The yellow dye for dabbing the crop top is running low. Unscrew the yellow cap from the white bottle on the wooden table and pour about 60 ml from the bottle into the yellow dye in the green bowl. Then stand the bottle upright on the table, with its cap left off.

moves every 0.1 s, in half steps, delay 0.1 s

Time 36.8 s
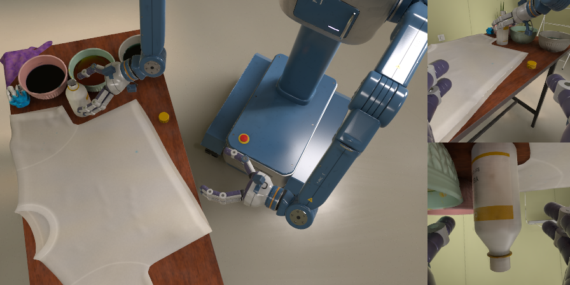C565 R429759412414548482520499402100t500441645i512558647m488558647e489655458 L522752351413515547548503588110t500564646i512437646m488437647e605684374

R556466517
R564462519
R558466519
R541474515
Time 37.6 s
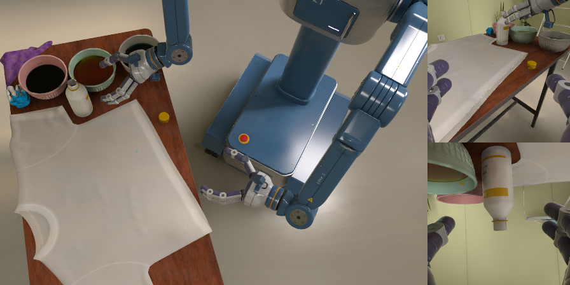C565 R444750415414548483519499402100t500441645i512558647m488558647e497645457 L522752351413515547548503588110t500564646i512437646m488437647e605684374

hold
hold
hold
hold
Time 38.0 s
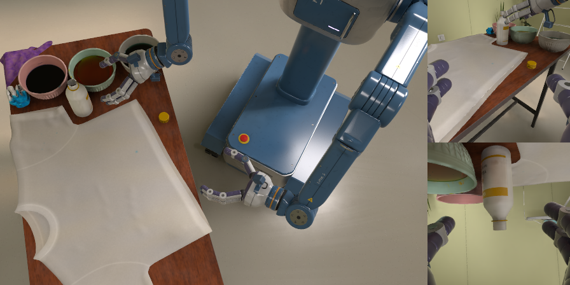C565 R444750415414548483519499402100t500441645i512558647m488558647e497645457 L522752351413515547548504588110t500564646i512437646m488437647e605684374

hold
hold
hold
hold
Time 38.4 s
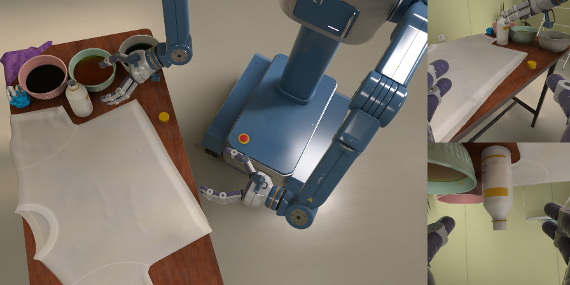C565 R444750415414548483519499402100t500441645i512558647m488558647e497645457 L522752351413515547548504588110t500564646i512437646m488437647e605684374

hold
hold
hold
hold
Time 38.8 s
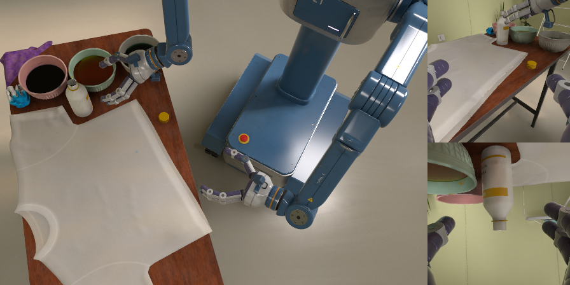C565 R444750415414548483519499402100t500441645i512558647m488558647e497645457 L522752351413515547548503588110t500564646i512437646m488437647e605684374

hold
hold
hold
hold
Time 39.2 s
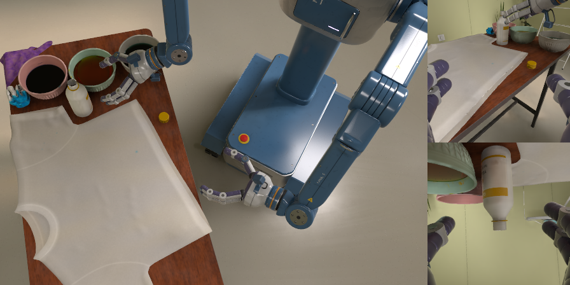C565 R444750415414548483519499402100t500441645i512558647m488558647e497645457 L522752351413515547548503588110t500564646i512437646m488437647e605684374

done
